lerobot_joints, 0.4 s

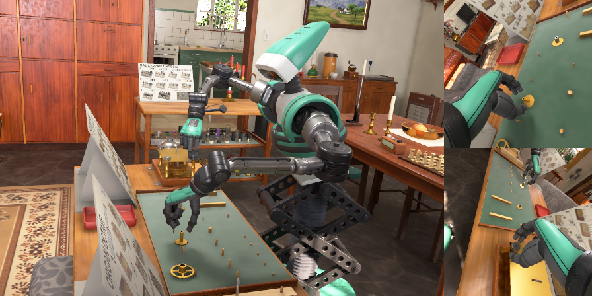R joints 125 38 -108 114 103 -42 -3, 464 27 116, 0 0 -100, 27 96 0, 30, tips 14 24 124, 24 69 125, 7 69 125, -10 40 66, -21 39 60. L joints 32 82 -15 81 109 -64 -48, 528 504 63, 0 0 -100, -81 58 0, 30, tips 15 -24 124, 24 -69 125, 6 -69 125, -10 -40 66, -22 -39 60. Torso joints 135. Base. Camera 603 1579 595, -15 -95 -27, -99 13 8
{"right_j1.pos": 124.7, "right_j2.pos": 37.7, "right_j3.pos": -107.6, "right_j4.pos": 113.7, "right_j5.pos": 103.2, "right_j6.pos": -42.0, "right_j7.pos": -2.8, "right_grip.pos": 31, "right_thumb_x.pos": 14.4, "right_thumb_y.pos": 24.1, "right_thumb_z.pos": 124.5, "right_index_x.pos": 24.2, "right_index_y.pos": 68.9, "right_index_z.pos": 125.1, "right_middle_x.pos": 6.7, "right_middle_y.pos": 69.0, "right_middle_z.pos": 124.9, "right_ring_x.pos": -9.7, "right_ring_y.pos": 40.1, "right_ring_z.pos": 66.2, "right_little_x.pos": -21.0, "right_little_y.pos": 38.7, "right_little_z.pos": 60.0, "left_j1.pos": 32.0, "left_j2.pos": 82.0, "left_j3.pos": -14.5, "left_j4.pos": 81.1, "left_j5.pos": 109.0, "left_j6.pos": -64.0, "left_j7.pos": -48.5, "left_grip.pos": 31, "left_thumb_x.pos": 14.6, "left_thumb_y.pos": -24.4, "left_thumb_z.pos": 124.2, "left_index_x.pos": 23.7, "left_index_y.pos": -69.1, "left_index_z.pos": 125.3, "left_middle_x.pos": 6.2, "left_middle_y.pos": -69.0, "left_middle_z.pos": 124.9, "left_ring_x.pos": -9.6, "left_ring_y.pos": -40.3, "left_ring_z.pos": 66.1, "left_little_x.pos": -21.7, "left_little_y.pos": -39.3, "left_little_z.pos": 59.5, "t1.pos": 134.6, "forward.pos": 0.0, "left.pos": 0.0, "turn_left.pos": 0.0}

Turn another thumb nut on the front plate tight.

{"right_j1.pos": 123.9, "right_j2.pos": 37.6, "right_j3.pos": -106.9, "right_j4.pos": 112.9, "right_j5.pos": 104.9, "right_j6.pos": -42.7, "right_j7.pos": -5.9, "right_grip.pos": 31, "right_thumb_x.pos": 13.7, "right_thumb_y.pos": 23.3, "right_thumb_z.pos": 124.5, "right_index_x.pos": 24.7, "right_index_y.pos": 69.1, "right_index_z.pos": 125.6, "right_middle_x.pos": 6.7, "right_middle_y.pos": 68.9, "right_middle_z.pos": 124.9, "right_ring_x.pos": -9.9, "right_ring_y.pos": 39.6, "right_ring_z.pos": 65.6, "right_little_x.pos": -21.1, "right_little_y.pos": 39.0, "right_little_z.pos": 59.3, "left_j1.pos": 32.0, "left_j2.pos": 82.0, "left_j3.pos": -14.5, "left_j4.pos": 81.1, "left_j5.pos": 109.1, "left_j6.pos": -64.0, "left_j7.pos": -48.5, "left_grip.pos": 31, "left_thumb_x.pos": 14.9, "left_thumb_y.pos": -24.7, "left_thumb_z.pos": 124.3, "left_index_x.pos": 23.2, "left_index_y.pos": -69.1, "left_index_z.pos": 125.5, "left_middle_x.pos": 6.2, "left_middle_y.pos": -68.2, "left_middle_z.pos": 124.7, "left_ring_x.pos": -9.6, "left_ring_y.pos": -40.3, "left_ring_z.pos": 65.8, "left_little_x.pos": -21.6, "left_little_y.pos": -39.3, "left_little_z.pos": 59.6, "t1.pos": 134.6, "forward.pos": 0.1, "left.pos": -0.1, "turn_left.pos": 0.0}
